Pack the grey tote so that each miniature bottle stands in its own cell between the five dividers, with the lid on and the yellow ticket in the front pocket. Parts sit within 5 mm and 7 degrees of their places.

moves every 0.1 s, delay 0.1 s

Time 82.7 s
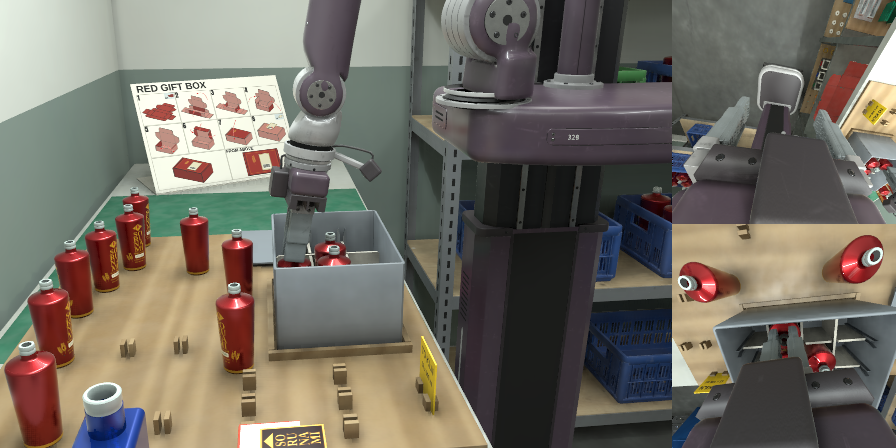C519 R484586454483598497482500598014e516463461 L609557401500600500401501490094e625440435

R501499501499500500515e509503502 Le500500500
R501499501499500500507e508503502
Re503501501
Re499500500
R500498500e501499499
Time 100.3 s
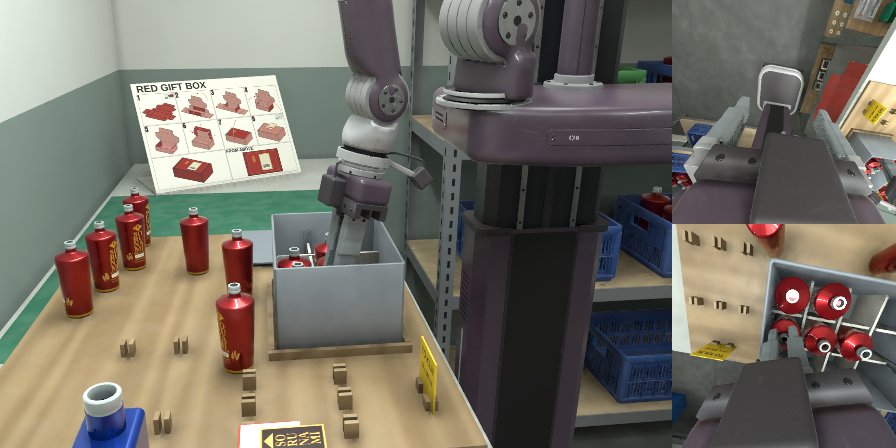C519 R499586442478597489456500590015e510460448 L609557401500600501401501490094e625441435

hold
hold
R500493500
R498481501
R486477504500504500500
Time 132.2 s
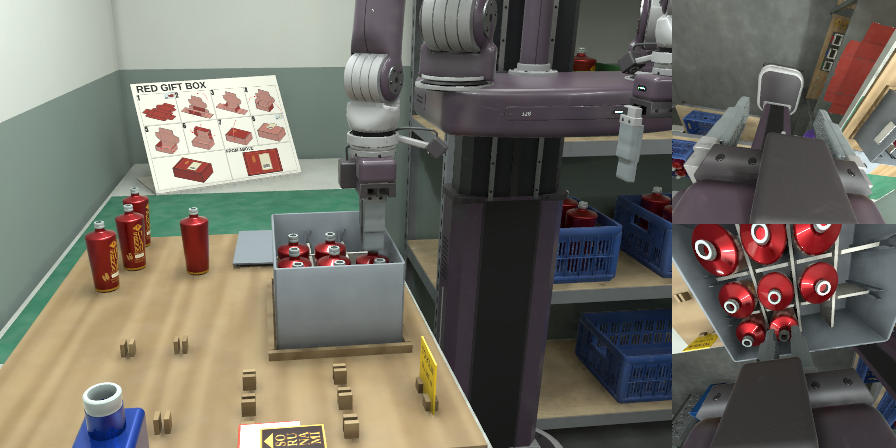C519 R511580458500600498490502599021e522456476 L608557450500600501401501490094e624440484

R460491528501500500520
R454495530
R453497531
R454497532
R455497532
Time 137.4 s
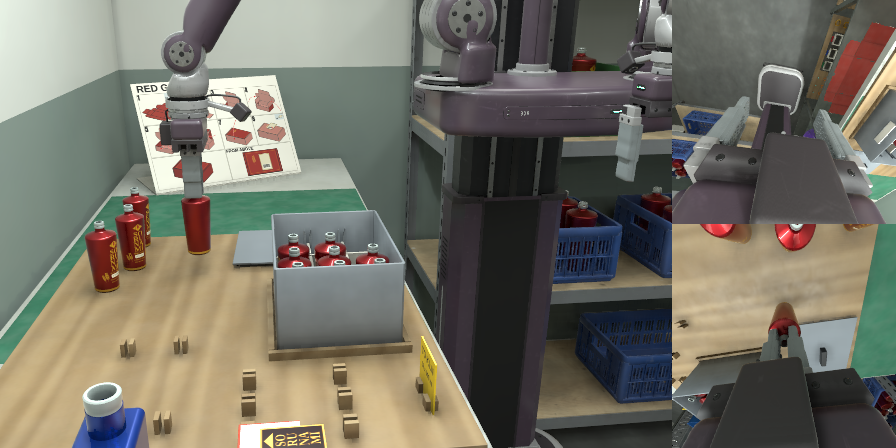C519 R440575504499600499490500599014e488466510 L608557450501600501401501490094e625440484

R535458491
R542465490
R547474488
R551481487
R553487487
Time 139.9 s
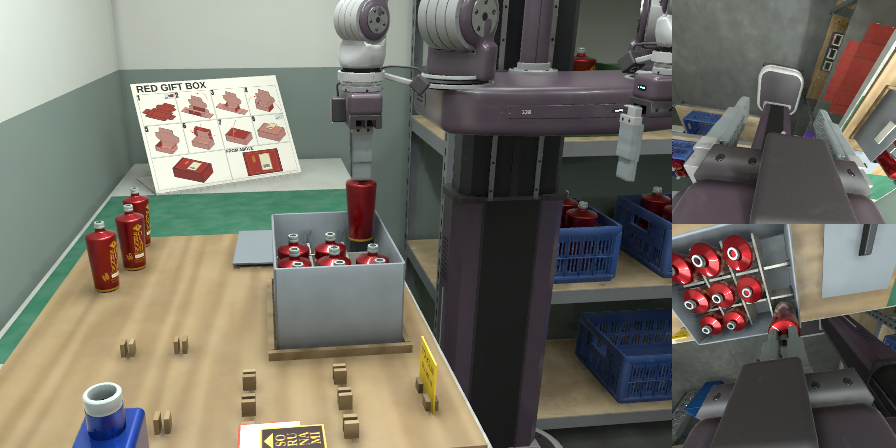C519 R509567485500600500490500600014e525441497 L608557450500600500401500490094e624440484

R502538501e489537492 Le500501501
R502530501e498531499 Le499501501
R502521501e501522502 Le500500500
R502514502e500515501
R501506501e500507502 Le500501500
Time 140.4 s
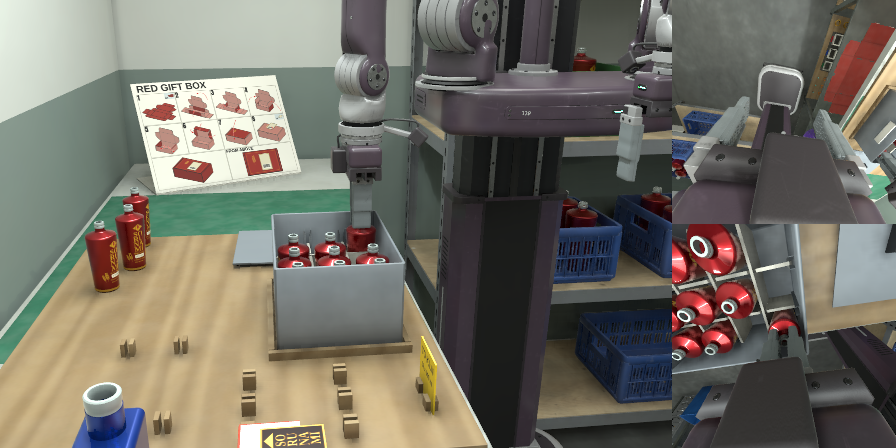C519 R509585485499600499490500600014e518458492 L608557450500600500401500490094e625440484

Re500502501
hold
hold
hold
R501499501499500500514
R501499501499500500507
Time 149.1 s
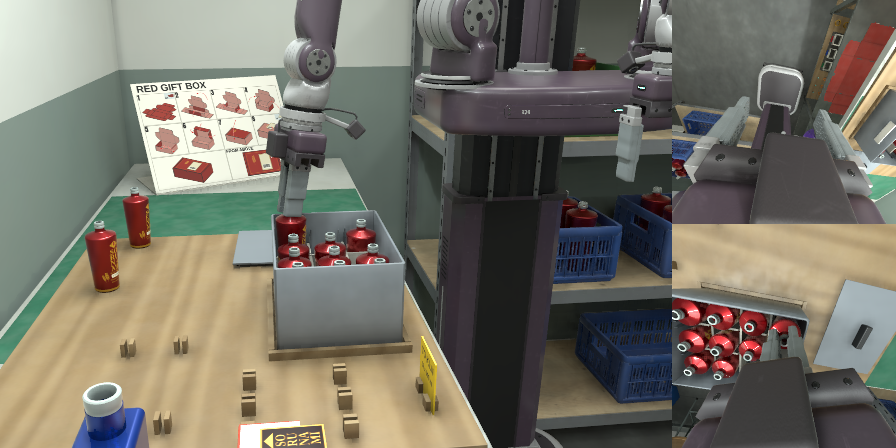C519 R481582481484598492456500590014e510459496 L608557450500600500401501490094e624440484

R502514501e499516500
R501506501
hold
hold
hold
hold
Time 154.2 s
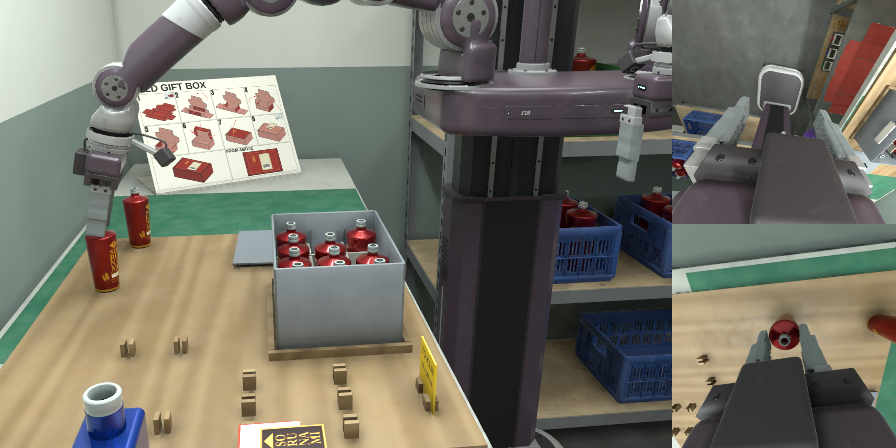C519 R403587487476597495481500598042e475494502 L608557450500600501401501490094e625440484

R501498501500500500460
R501499501500500500477
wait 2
R501498500
R501496500
R502486500
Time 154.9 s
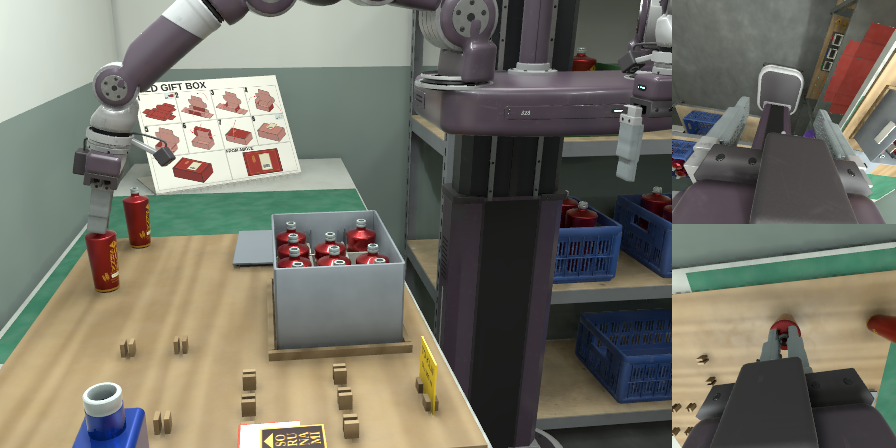C519 R403587487476597495481500598015e475494502 L608557450500600501401501490094e625440484

R505473501
R511460500500499500500
R519453499500498500500
R529453497500498500500
R537458495500498499500
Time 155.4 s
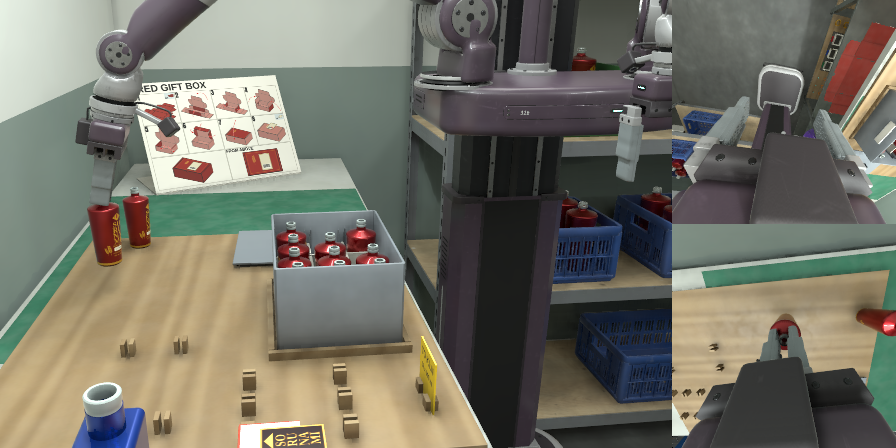C519 R408570486475597495480500598015e482474502 L608557450501600501401501490094e625440484

R544466494500497499500
R548472494500496499500
R551478493500495499500
R552483493500495499500
R553487493500494499500
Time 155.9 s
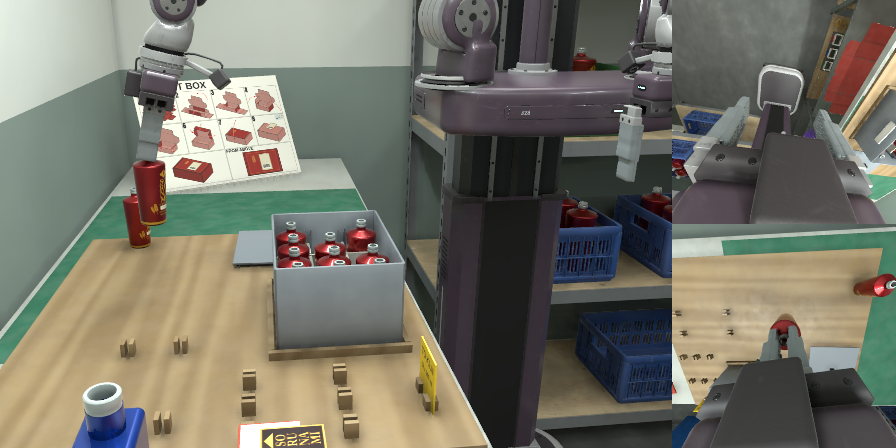C519 R429555483475597493474500597015e496456502 L608557450501600501401501490094e624440484

R555490493500494498500
R555493492500493498500
R555495492500492499500
R555496493500492499500
R555498493500491499500
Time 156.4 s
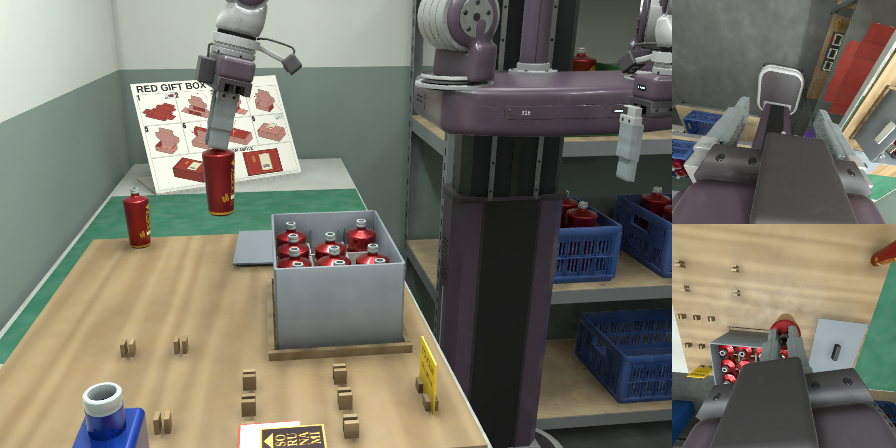C519 R460551478476597490462500592015e518442502 L608557450501600501401501490094e624440484

R556499492500489499500
R556499492500488499500
R556499492500487499500e523486501 Le500500501
R556499492499486499500e521487501
R555500492500484499500e523491504
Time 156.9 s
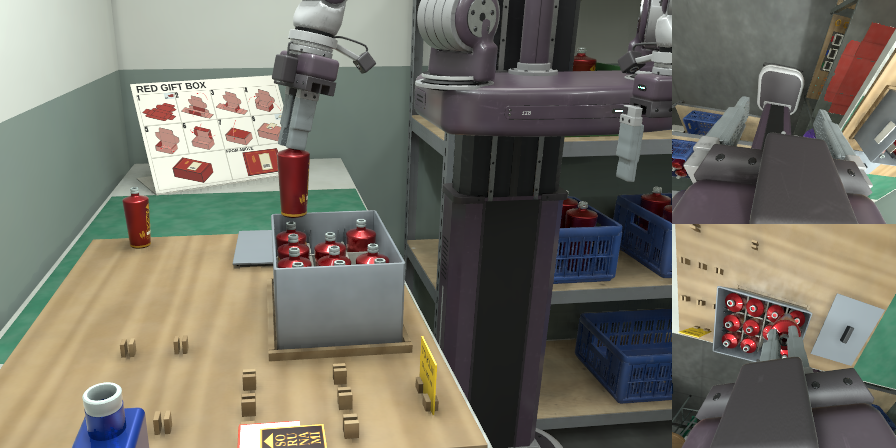C519 R489550474479597486444500583015e533435504 L608557450501600501401501490094e624440484

R553499492500483499500e524495506
R544499494500485499500e519497507
R533499495500488499500e512498505
R518499497500493499500
hold
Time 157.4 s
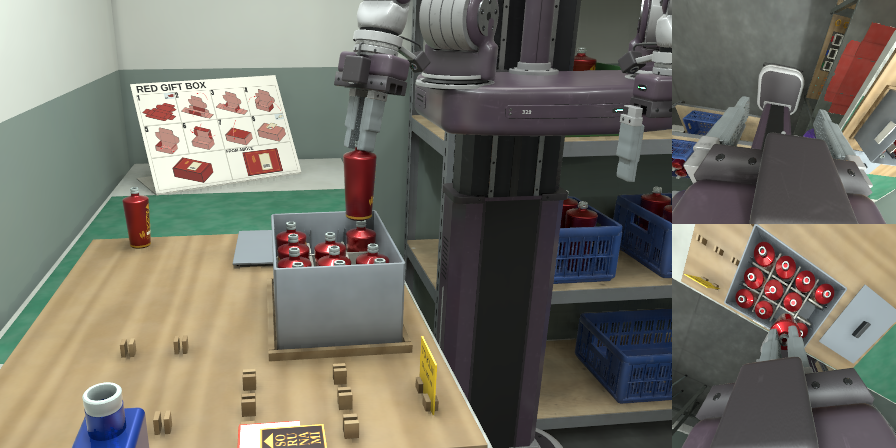C519 R510551471483597482425500566015e542434506 L608557450501600501401501490094e624440484

R502499500
hold
hold
R501509500
R501520500e486512485
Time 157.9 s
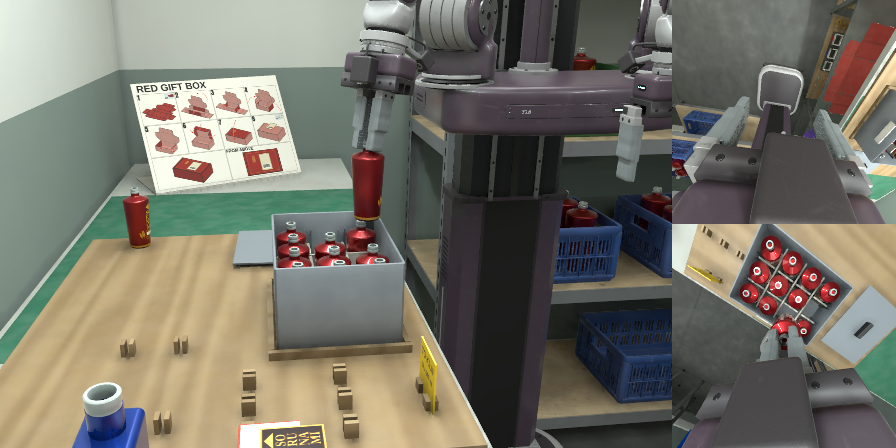C519 R511551471484597481424500565015e540434505 L608557450500600501401501490094e624440484

R500522500e490516489 Le501502502
R500518500e497517497 Le500501500
R501516501499501500500e498517498 Le500499499
R502517502e497516497 Le500500499
R501518502500500500500e493516492
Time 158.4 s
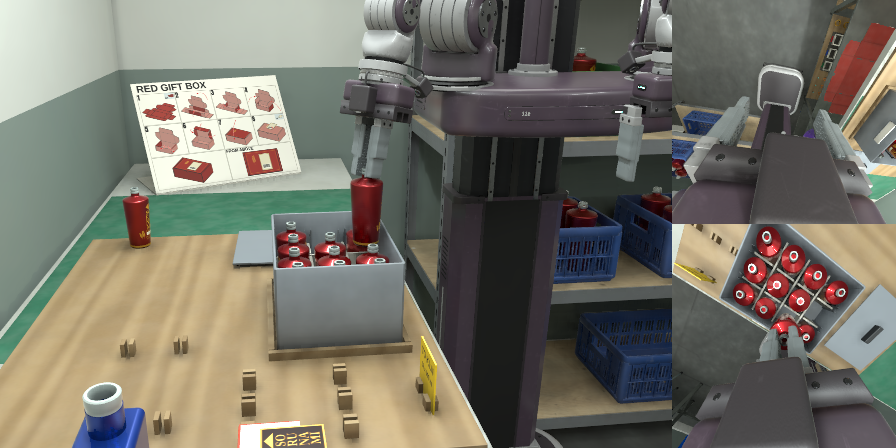C519 R510561470484597481425500566015e537441501 L608557450500600500401501490094e624440484

R501527501e481519478
R501537500e469526465
R501538500499500500500
R502532501
R502523502
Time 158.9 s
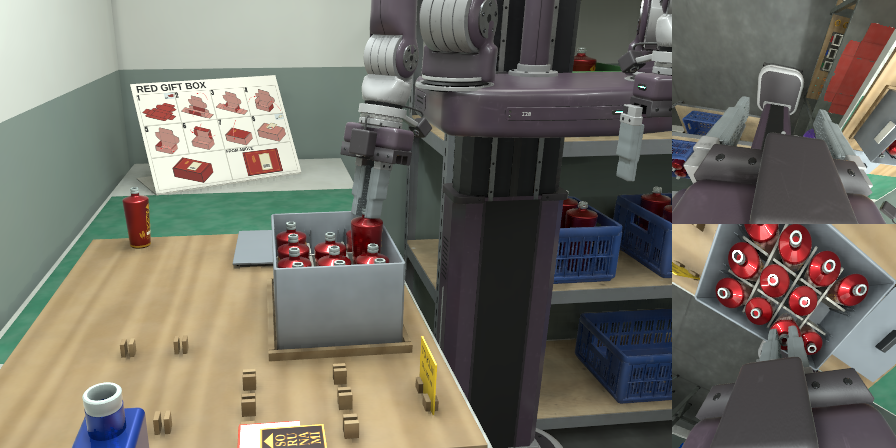C519 R510580470484597481425500566015e525456487 L608557450500600501401501490094e625441484

R502514503
R502507503
hold
hold
hold
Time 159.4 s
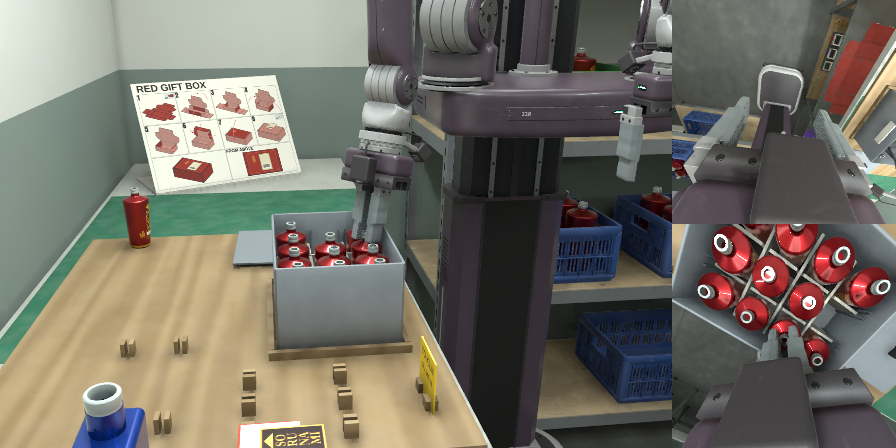C519 R511586471484597481425500566015e523461485 L608557450500600501401501490094e625441484

hold
R501499501500500500514
R501499501500500500507
hold
hold
R501493500
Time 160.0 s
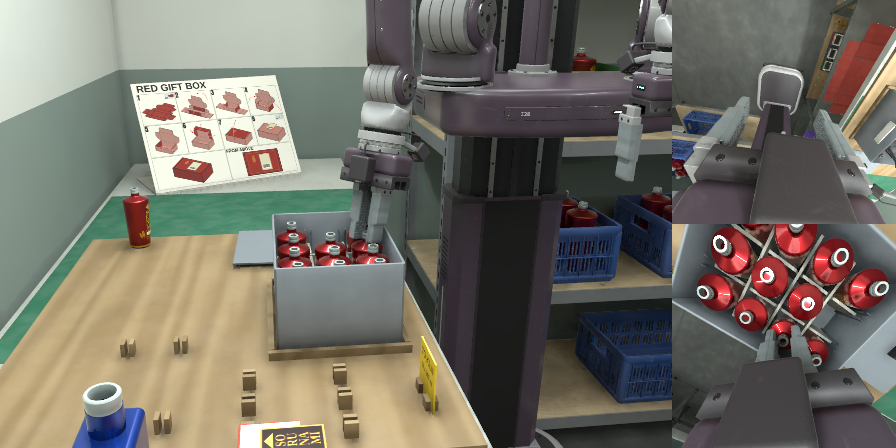C519 R510586471484597481425500566022e523461485 L608557450501600500401501490094e625441484

R500482501
R494478505500504500500
R481483514500511500500
R470490520500516500520
R464494523500519500500
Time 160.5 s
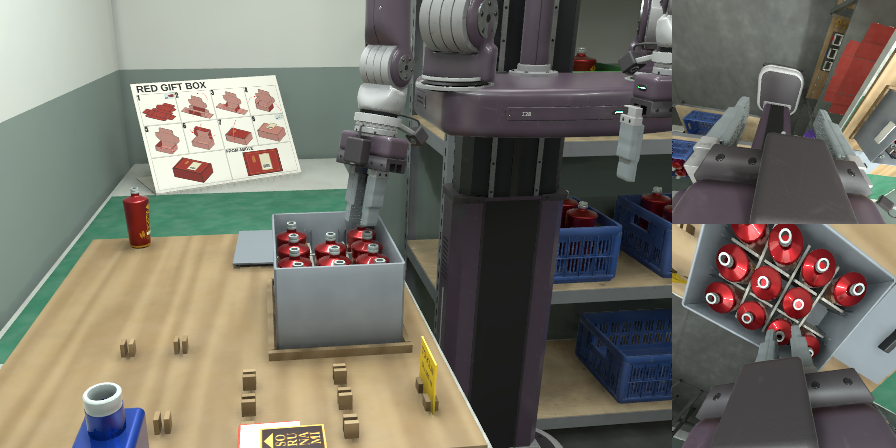C519 R505578474482597482432501573022e522453493 L609557450500600501401500490094e625441484

R462497524501519500500
R460497526501519501500
R458497528501518501500
R455497530500518501500
R454497531500517501500e476504516
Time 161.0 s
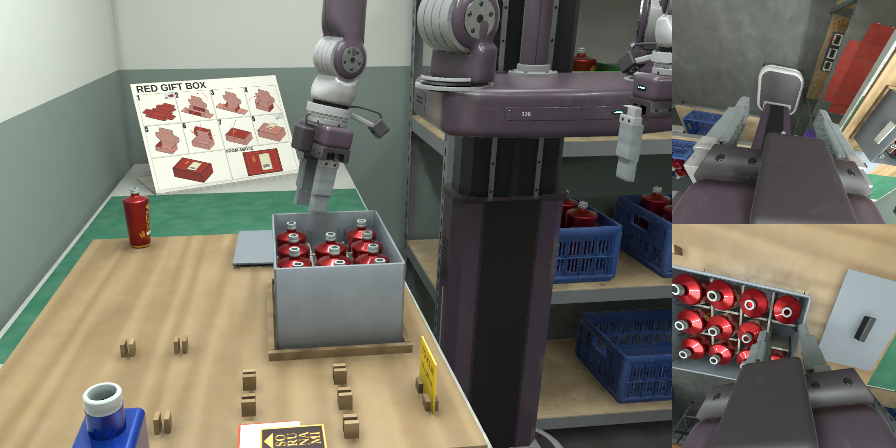C519 R487577485478597489457501590042e515454499 L608557450500600501401500490094e625441484

R452498532501516501500e474504516 Le499498499
R452498532501515501500e473504516 Le500500500
R453498532500514501500e469503517 Le500501502
R457497530500511501500e466501516 Le500500502
R465498526500508500500e470501514 Le500500501
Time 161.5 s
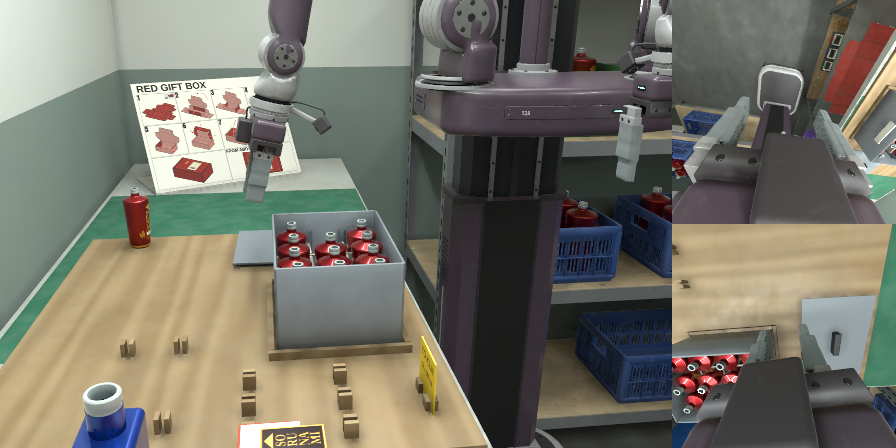C519 R462576500476597495483500599042e500455507 L608557450500600500401500490094e624440484

R472498522500506500500e475501512 Le500500501
R476498519500505501500e479501510 Le499500501
R474499520500505501500e483505512 Le499500500
R466500524500507501500e486512515
R458500528500507501500e487516517
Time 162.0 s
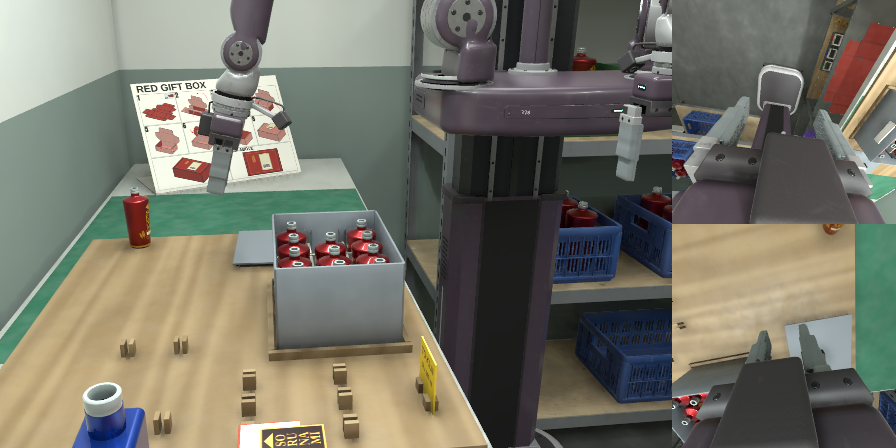C519 R446576510476597499495500600042e488456513 L608557450500600500401500490094e624440484

R455499530500507501500e486520517
R455499530500507501500e486521516
R455499529500507501500
R454499529501506501500
R455499529501505501500
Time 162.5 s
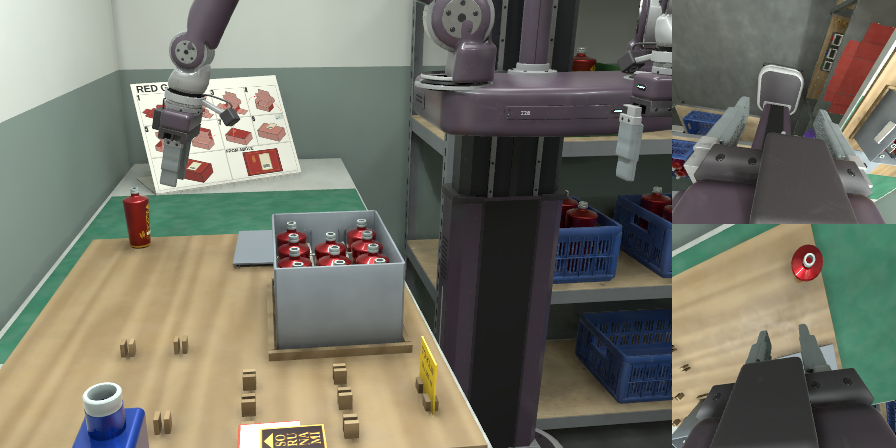C519 R423576525476597501508501600042e481466522 L608557450500600500401500490094e625440484

R457499527501505501500
R465499522500504501500
R476499515
R489499508
R498498502501501501500
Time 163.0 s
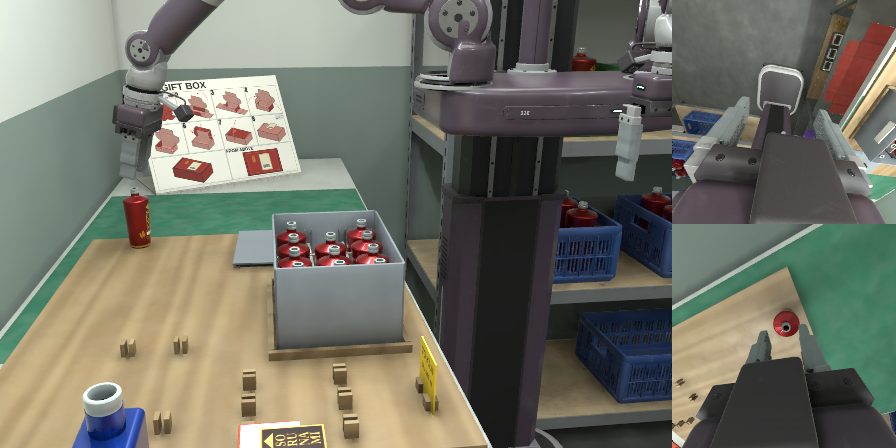C519 R403576537477597502515501599042e474482528 L608557450500600500401501490094e625440484

hold
hold
hold
hold
hold
R501499500
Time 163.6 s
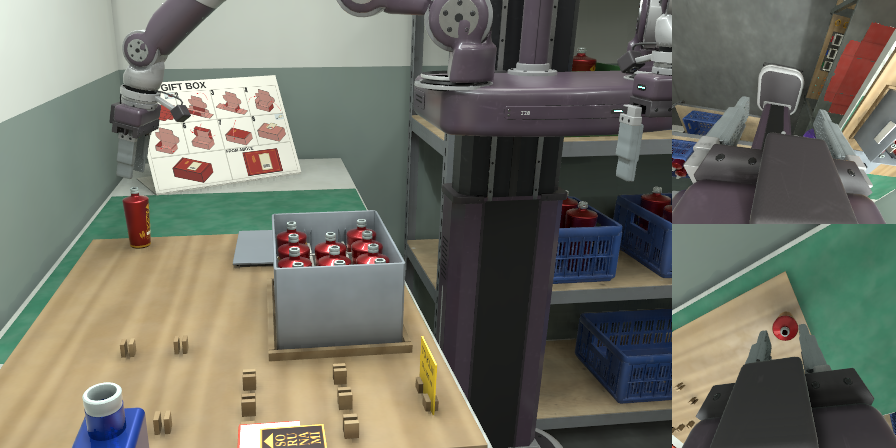C519 R402576537476597504515500599042e474482528 L608557450501600500401501490094e625440484

hold
R502499499
hold
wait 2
R502507500
R503515499500499500500
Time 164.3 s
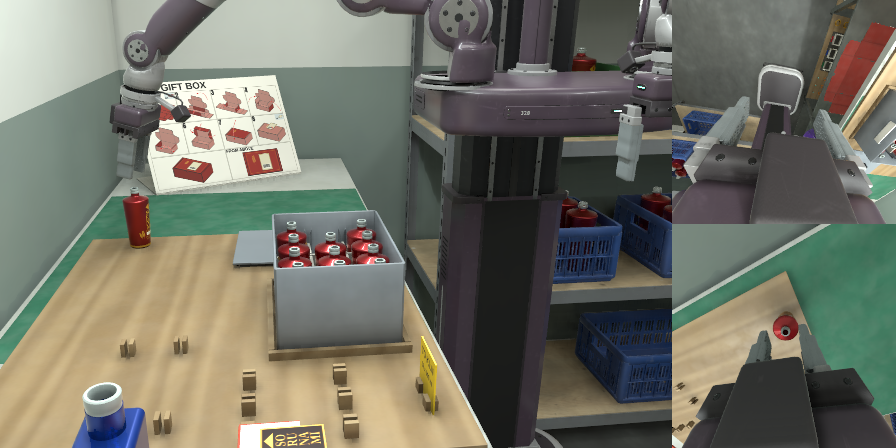C519 R402576537476597504515500599042e474482527 L608557450501600500401501490094e625440484

R503520499
R501519499
R501514500
R502509500
hold
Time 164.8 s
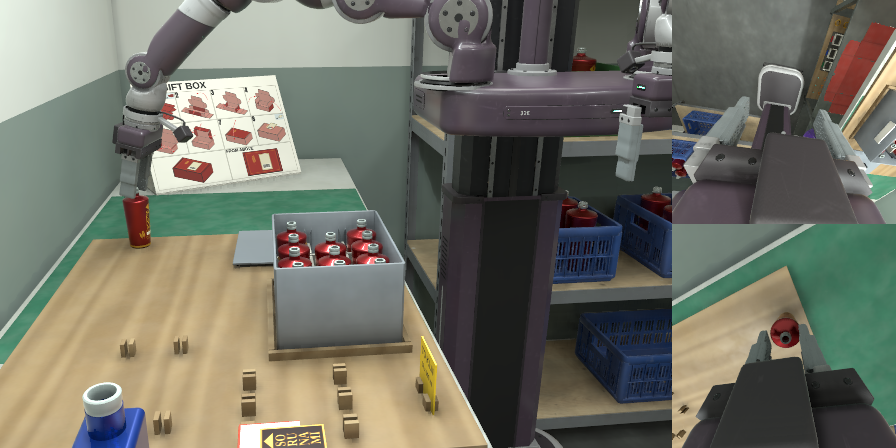C519 R403586537476597503514500599042e473489527 L608557450501600500401501490094e625440484

R501500500
hold
R501499500499500500460
R501499500499500500460
R501499500500500501460
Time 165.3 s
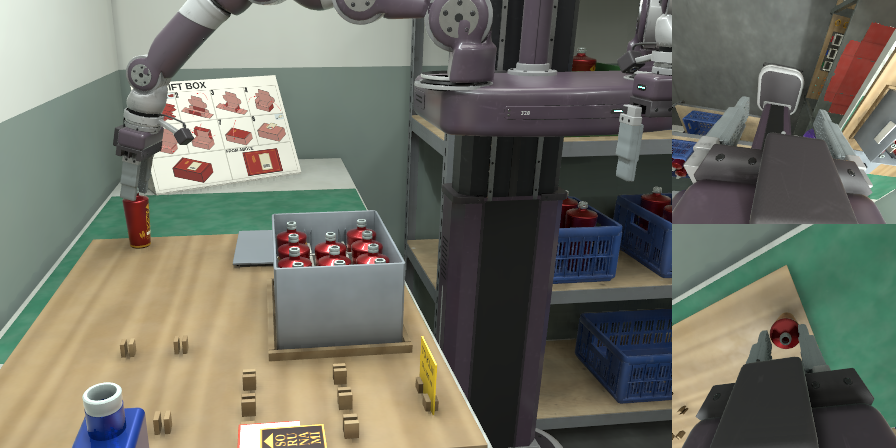C519 R403587537476597503515501599025e473489528 L608557450501600500401501490094e625440484

hold
hold
R501498500
R501496500
R503485499
R507472497
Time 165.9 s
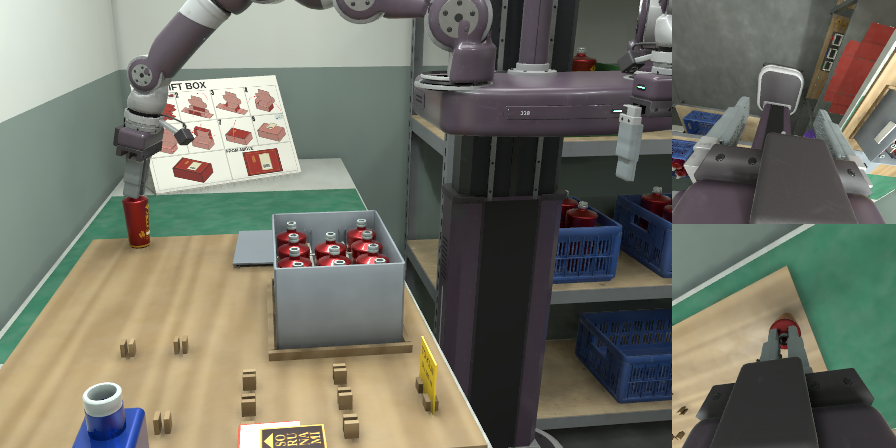C519 R403586537475597503514501599015e473487528 L608557450501600500401501490094e625440484

R515460493500499500500
R525455487500498499500
R534458481500497499500
R540464478500496499500
R544472475500495499500
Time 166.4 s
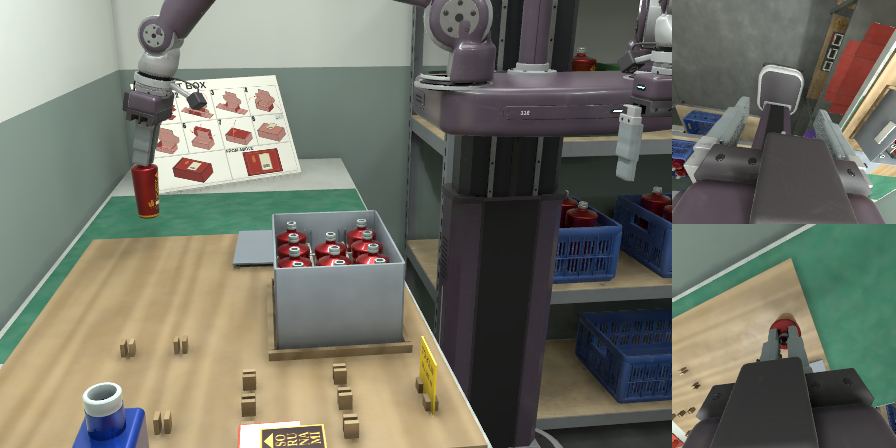C519 R412568532475597503512500599015e480468524 L608557450501600500401501490094e625440484

R547477474500495499500
R548481473499494499500
R549483473499493499500
R550487472500493499500
R550489472500492499500
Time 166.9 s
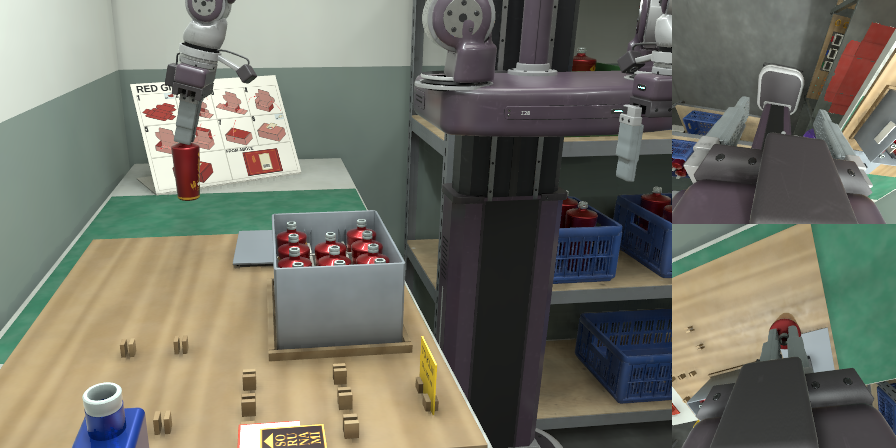C519 R438556517474597500501500600015e499445516 L608557450501600500401501490094e625440484

R550490471499491498500
R551492471499490498500
R551493472500489499500
R551494472500488500500
R551495471500486499500
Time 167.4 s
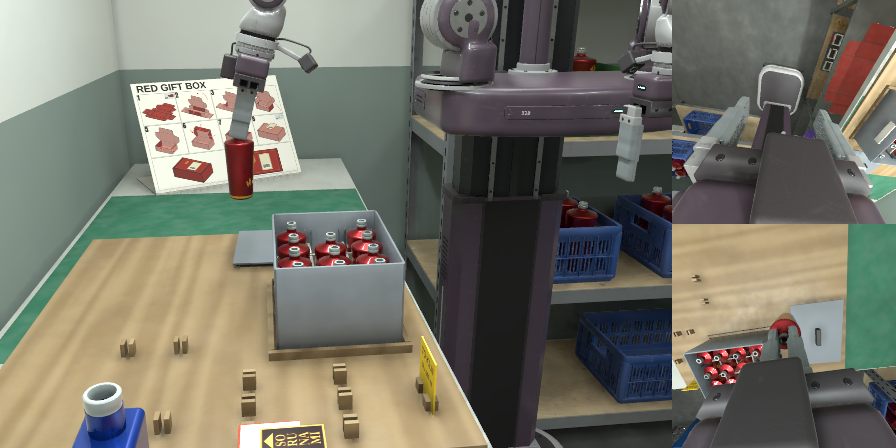C519 R462552503475597496486500599015e512437511 L608557450501600501401501490094e624440484

R551497470500485499500e533493491 Le500500500
R550497470499483499500e535496494
R550498471499482499500e536499497 Le501501501
R542498476500484499500e529499499
R530498483500488499500e521500500 Le500500499
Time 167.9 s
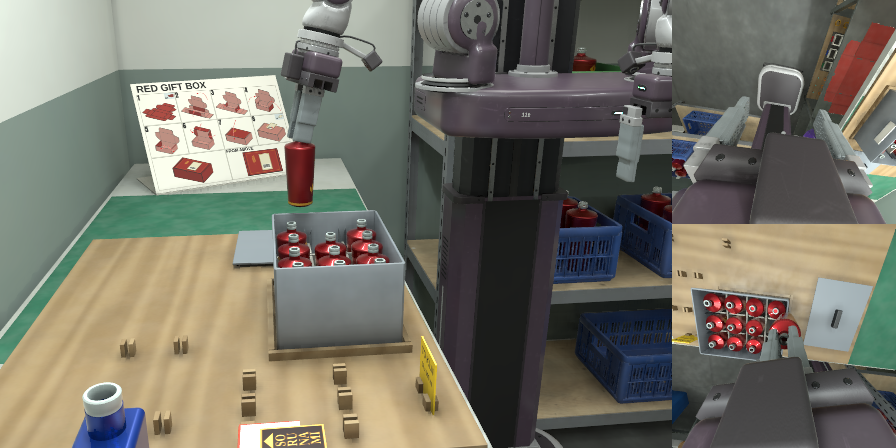C519 R490551487477597489456500590015e531433507 L608557450501600500401501490094e625441485

R517498490499493499500
hold
hold
hold
hold
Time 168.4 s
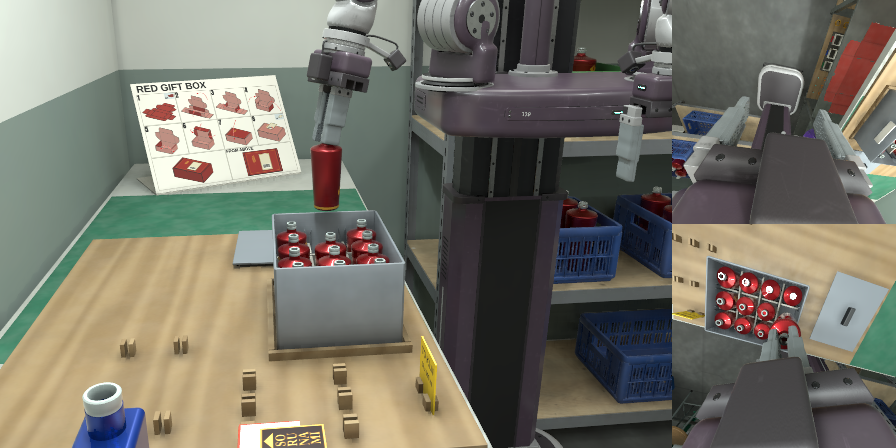C519 R495551483479597486448501586015e535433507 L608557450501600501401501490094e625441484

hold
R501509501
R501521501501501500500e486514491 Le500500499
R502528501e487521491 Le500499499
R502529501e480520488
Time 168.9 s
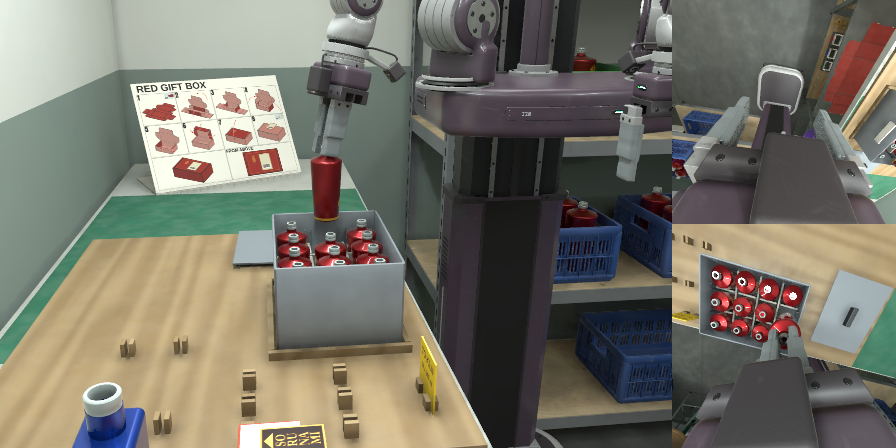C519 R495559483479597488449500586015e530438504 L608557450500600500401500490094e624441484

R502530501e472520484
R502536501e464526479
R502541500
R502538501499500501500
R502531501
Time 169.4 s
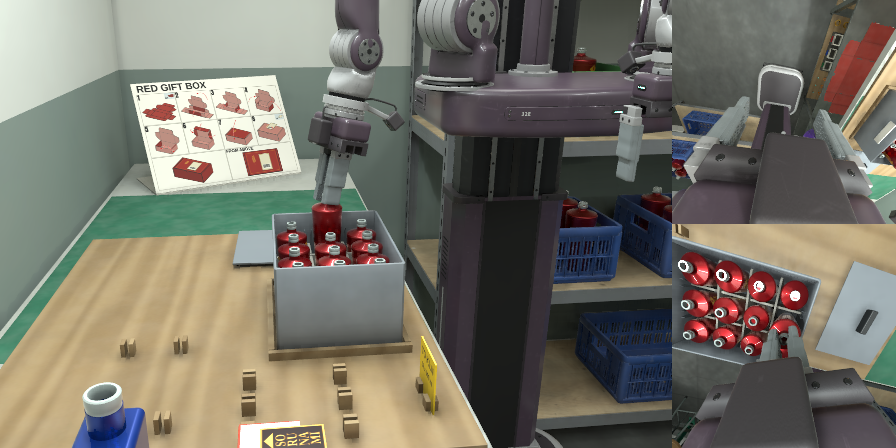C519 R495578483479597487449500586015e513453494 L608557450500600500401501490094e625441484

R502522501
R502514501
R502506501
hold
hold
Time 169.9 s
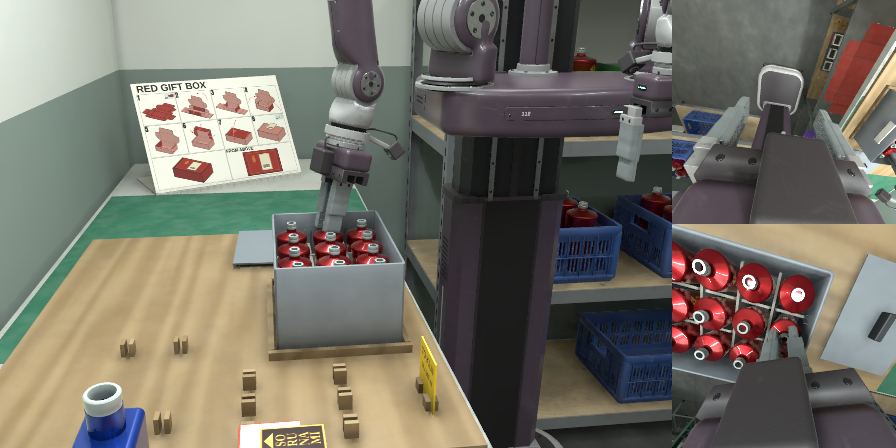C519 R496586483479597487449500586015e509461491 L608557450500600501401501490094e625441484

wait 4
R500499501
hold
hold
hold
R500499501500500500514
R500499501500500500507
